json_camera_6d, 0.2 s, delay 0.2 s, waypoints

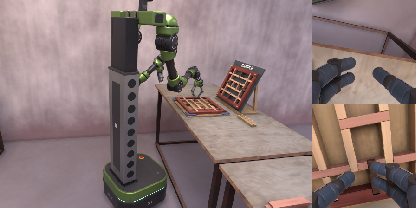R 373 -80 2062, -10 94 33, -99 -5 -16, 22, tips 0 -21 145, 12 18 146, -12 18 146. L 40 -234 2186, 5 90 44, -33 -40 85, 23, tips 0 21 145, 12 -20 147, -12 -19 146. Base. Camera 677, 5 -94 -34
{"right": {"position": [0.373, -0.080, 2.062], "rotation": [0.132, 0.340, -0.931, -0.986, -0.049, -0.157], "gripper": 0.022, "thumb": [0.000, -0.021, 0.145], "index": [0.012, 0.018, 0.146], "middle": [-0.012, 0.018, 0.146]}, "left": {"position": [0.040, -0.234, 2.186], "rotation": [-0.942, 0.189, -0.278, -0.333, -0.401, 0.853], "gripper": 0.023, "thumb": [0.000, 0.021, 0.145], "index": [0.012, -0.020, 0.147], "middle": [-0.012, -0.019, 0.146]}, "base": [0.000, 0.000, 0.000]}

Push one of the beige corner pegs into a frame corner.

{"right": {"position": [0.454, -0.060, 1.962], "rotation": [-0.072, 0.339, -0.938, -0.992, -0.126, 0.031], "gripper": 0.023, "thumb": [0.000, -0.021, 0.146], "index": [0.012, 0.019, 0.146], "middle": [-0.012, 0.018, 0.145]}, "left": {"position": [0.040, -0.234, 2.185], "rotation": [-0.940, 0.185, -0.286, -0.337, -0.397, 0.854], "gripper": 0.023, "thumb": [0.000, 0.021, 0.146], "index": [0.012, -0.019, 0.147], "middle": [-0.012, -0.019, 0.146]}, "base": [0.000, 0.000, -0.002]}
